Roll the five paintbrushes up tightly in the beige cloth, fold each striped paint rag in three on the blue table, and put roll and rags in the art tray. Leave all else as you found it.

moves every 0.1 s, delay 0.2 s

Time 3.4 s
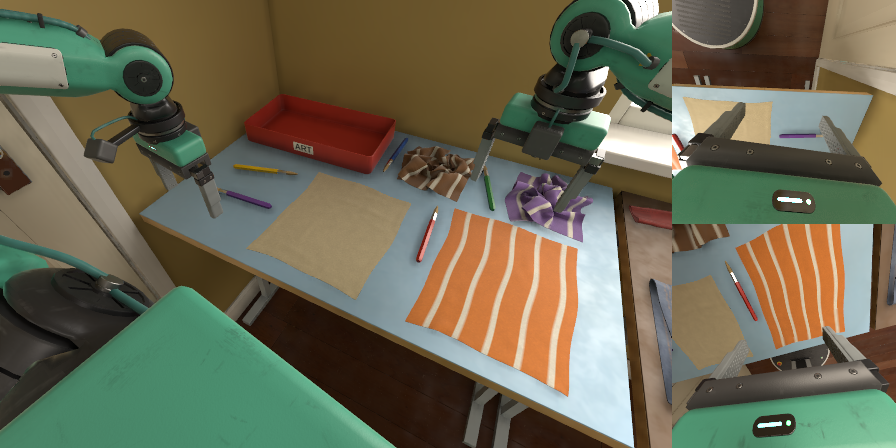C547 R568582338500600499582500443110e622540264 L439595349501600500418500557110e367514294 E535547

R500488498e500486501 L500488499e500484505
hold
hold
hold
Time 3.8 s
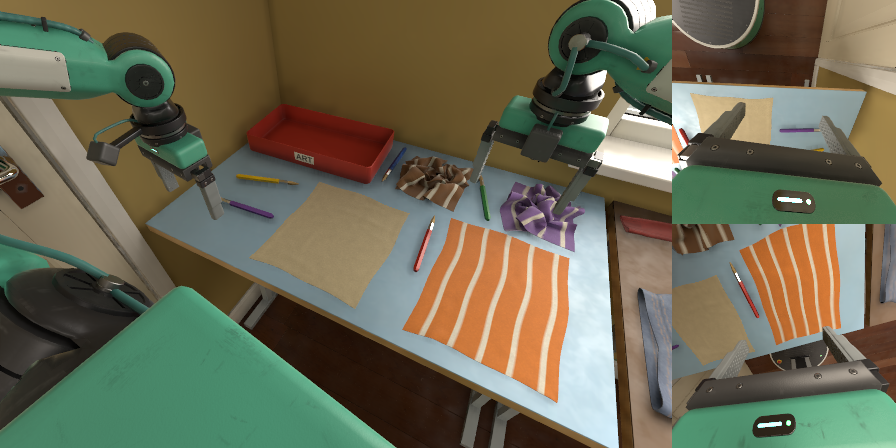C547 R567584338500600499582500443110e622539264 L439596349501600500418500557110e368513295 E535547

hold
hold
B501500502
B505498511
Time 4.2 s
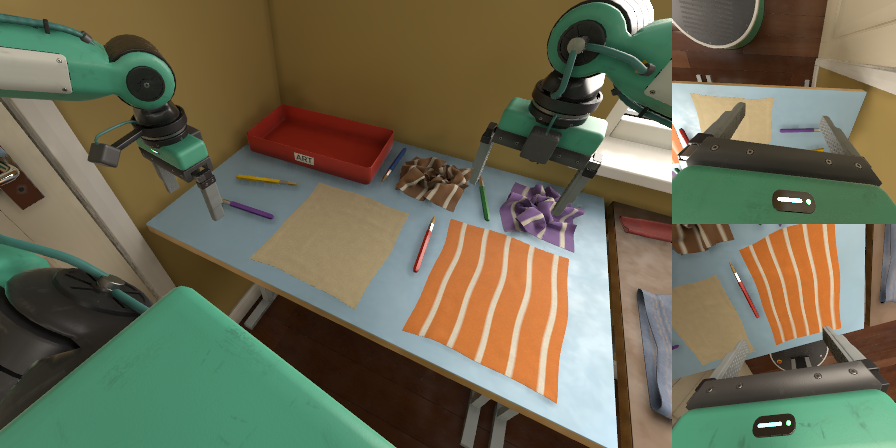C547 R567584338500600499582500443110e622539264 L439597349501600500418500557110e368513295 E535547

B511496523
B518495537
R501500500 B524494548
B530492559
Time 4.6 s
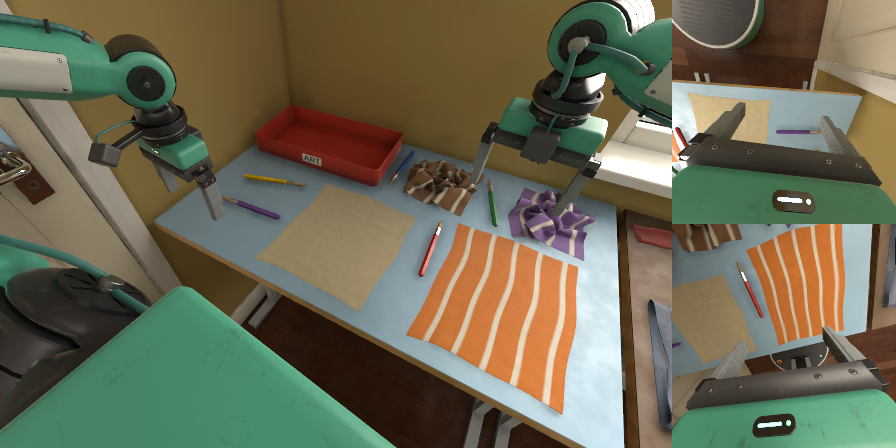C547 R568584338500600500582500443110e622539262 L439596349501600500418500557110e368513297 E535547

B534491567
B537490574
B538490578
B539490580
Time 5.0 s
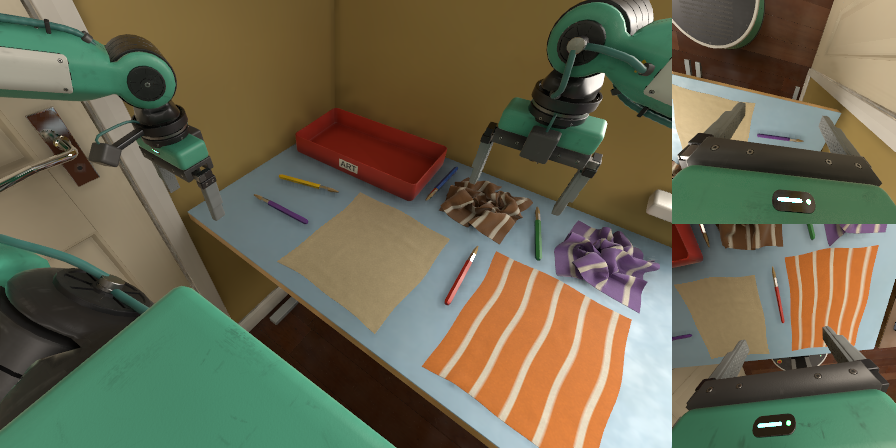C547 R568584338499600499582500443110e622539264 L439596349500600500418500557110e368513295 E535547

B539491579
B537491575
B534491570
B531492562
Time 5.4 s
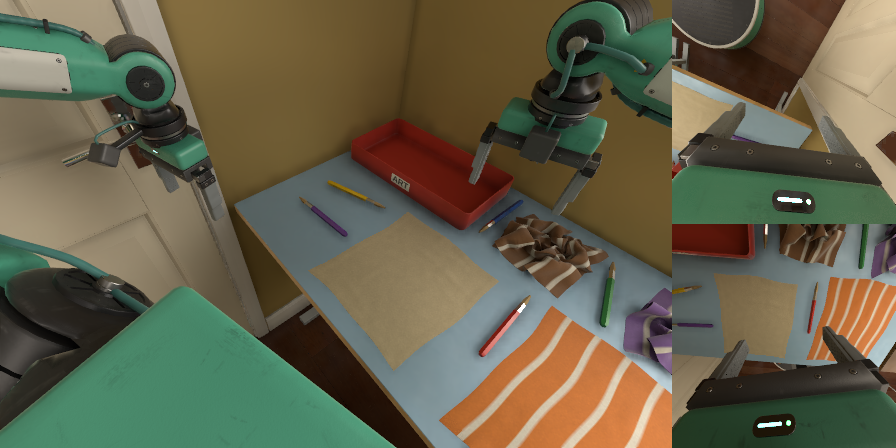C547 R567584338500600499582500443110e621539259 L439596349501600500418500557110e368513297 E535547

B526493553
B520494541
B513496528
B507498515
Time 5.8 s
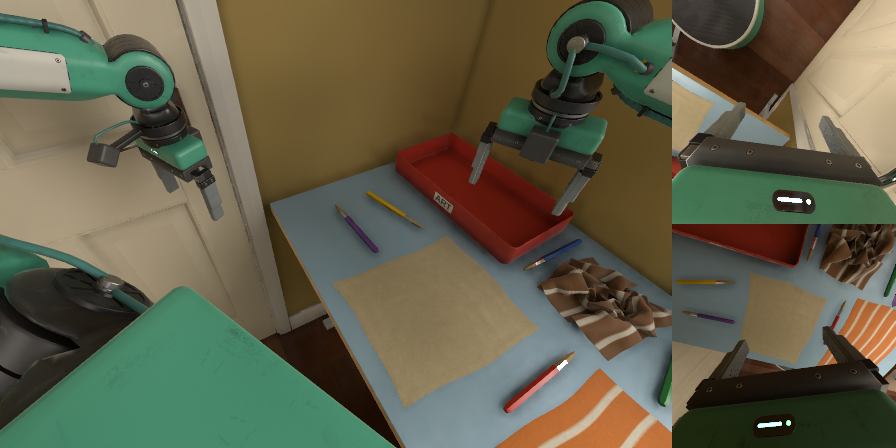C547 R567584338500600499582500443110e621539261 L439596349501600500418500557110e368513296 E535547

hold
hold
hold
hold
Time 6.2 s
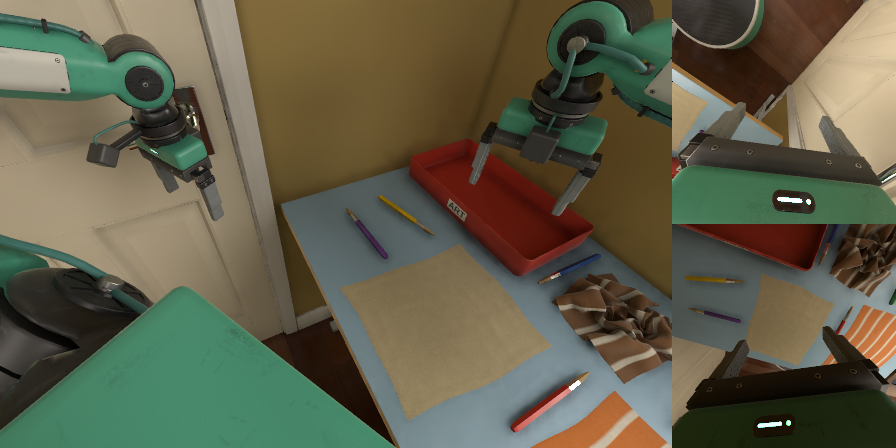C547 R567584338500600499582500443110e622539264 L439596349501600500418500557110e368513294 E535547

hold
E489502
E464508
E431516
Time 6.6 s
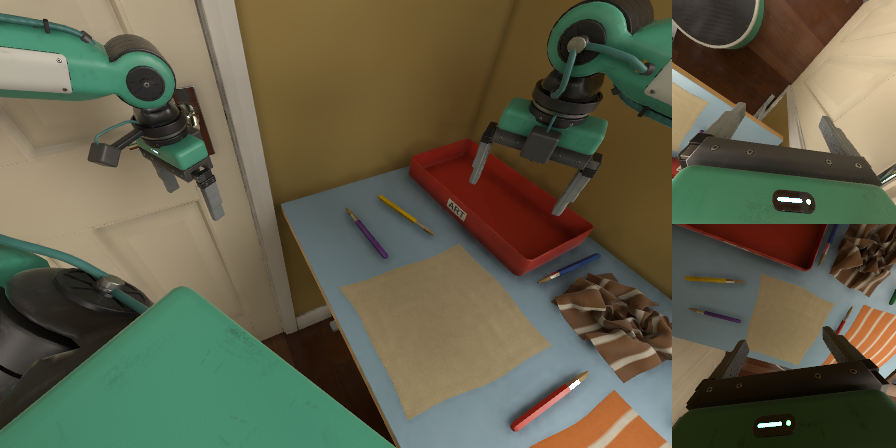C547 R567584338500600499582500443110e622539264 L439596349501600500418500557110e368513295 E535547

E404523
E395525
E408522
E440514
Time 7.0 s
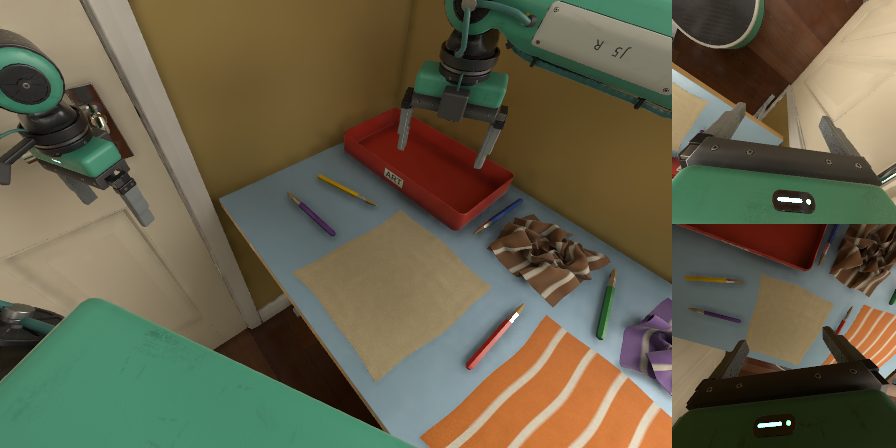C551 R534582353500600499595500467110e607537297 L407595328501600500406500533110e354511257 E519550

hold
hold
hold
hold
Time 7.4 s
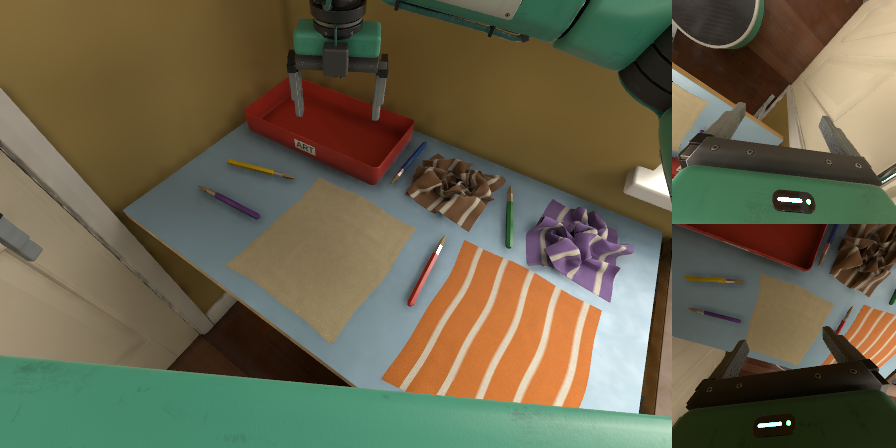C554 R500581358500600499600500493110e585536323 L384593302500600500400500507110e351510219 E504554

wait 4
L501501501500502500500
L500503504500505499500e493511506
L500506506501507498500e491518508
L500508509501509498500e488522509
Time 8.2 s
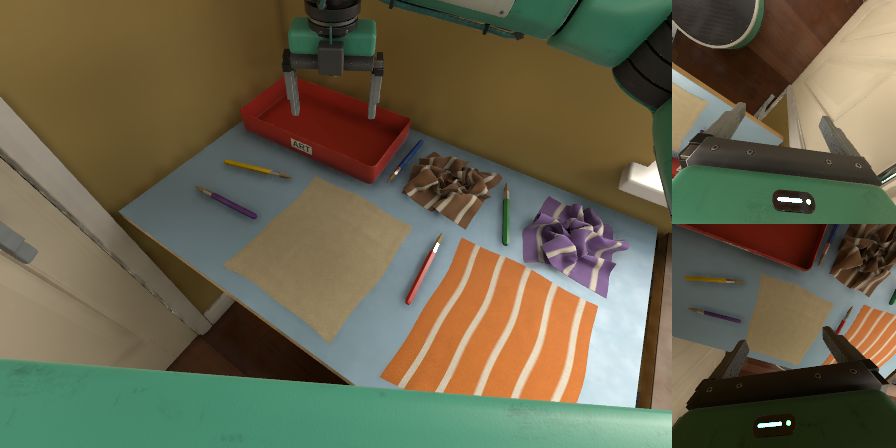C554 R499581358500600499600500494110e584536323 L384594301500600500400500508110e351510218 E504554

L501510511501512498500e487526513
L502512514501515498500e486531517
L503515517501517498500e485536519
L505517519501518497500e486540523
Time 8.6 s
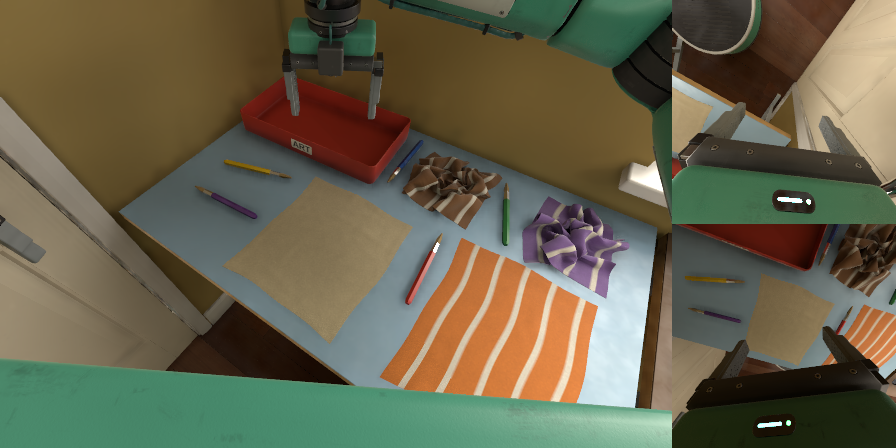C554 R499581358500600499600500494110e584536323 L384597305504600501402503521110e346518222 E504554

L507519522501520497500e487543526
L510520524502522498500e489545529
L513521526502524498500e492546533
L517522528502526498500e496546538
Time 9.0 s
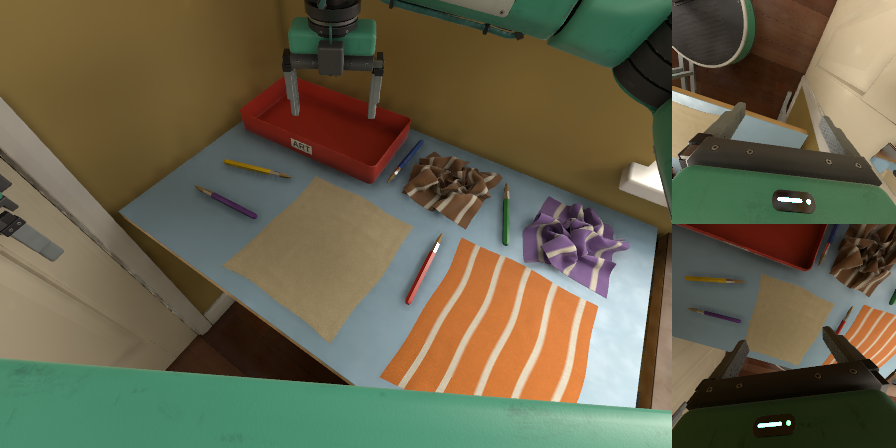C554 R499581358500600499600500494110e584536323 L385604313508600501411507545110e341534230 E504554

L521523530502527498500
L525522531502527499500
L528521531503528500500e509546546
L531519531503529500500e513538547
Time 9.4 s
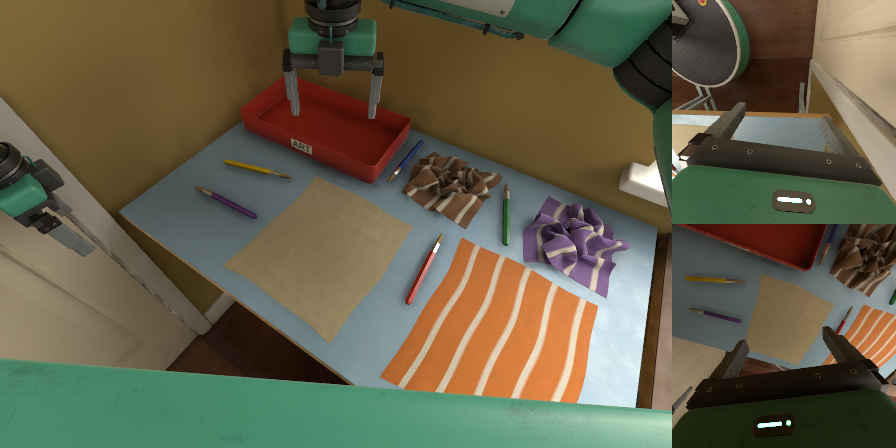C554 R499581358500600499600500494110e584536323 L392614325511599500434508575110e339553245 E504554

L534516532503529500500
L537514530502528501500
L539512529503527502500
L540509527503527502500
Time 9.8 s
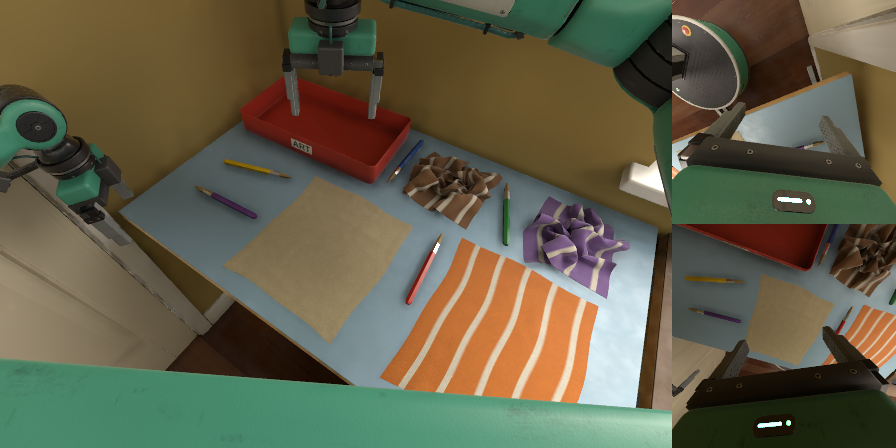C554 R499581358500600499600500494110e584536323 L404623339511599498470505595110e344570264 E504554

L540507524503526502500e527520542
L538505522503524502500
L536502519503522503500
L534501517502520503500
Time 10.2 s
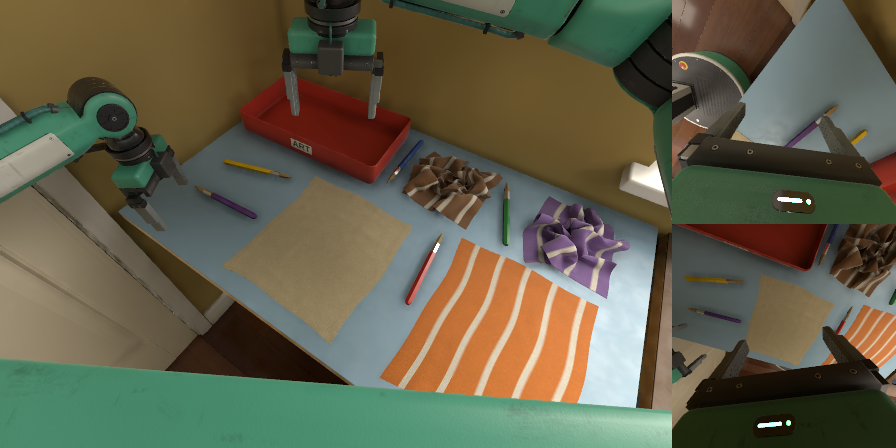C554 R499581358500600499600500494110e584536323 L420627350508600497509502600110e354581282 E504554

L533501515502518503500
L527502515501515502500
L522501511501512502500
L516498506501509502500
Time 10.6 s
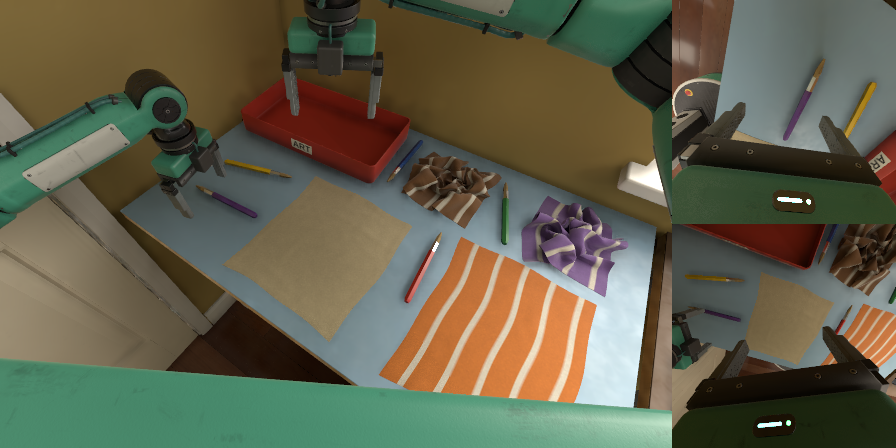C554 R499580359500600500600500494110e583536325 L433628359503600499537500593110e364586297 E504554

L512496501501506501500
L507496500501503501500
hold
hold
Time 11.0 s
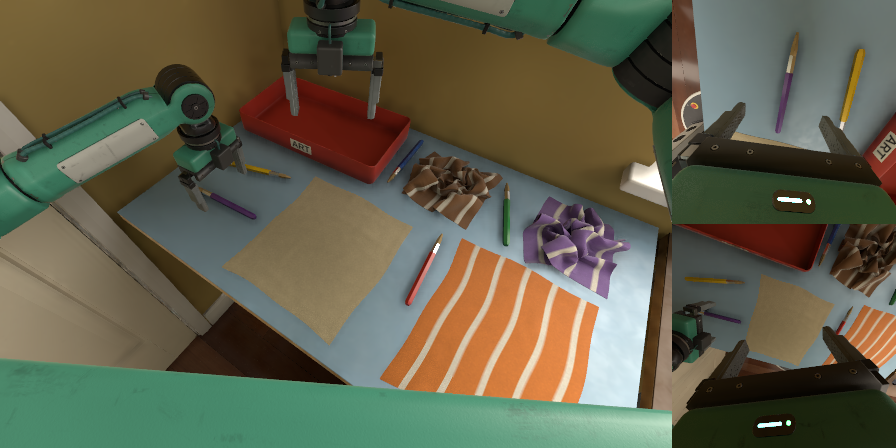C554 R499581358500600499600500494110e584536322 L441628361500600499550500587110e370587301 E504554

L500500499
hold
hold
hold
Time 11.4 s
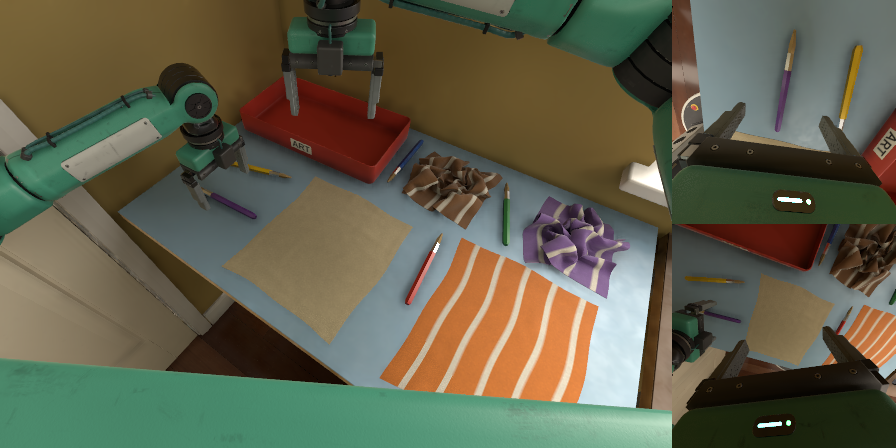C554 R499581358500600499600500494110e584536323 L442628361500600500551500586110e371587302 E504554

L501498498
L501497498
hold
hold
hold
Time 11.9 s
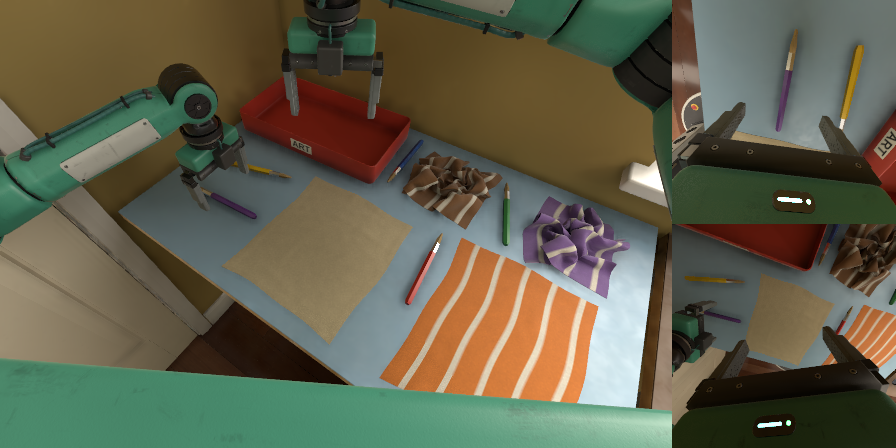C554 R499581358500600499600500494110e584536323 L442628361500600500551500586110e371587302 E504554

R506500495500503500500 L501502498500501500495
R512501491500505500495 L501506498
R516503488500506500500 L501507498500500500495
R517505486500507500500 L501507498
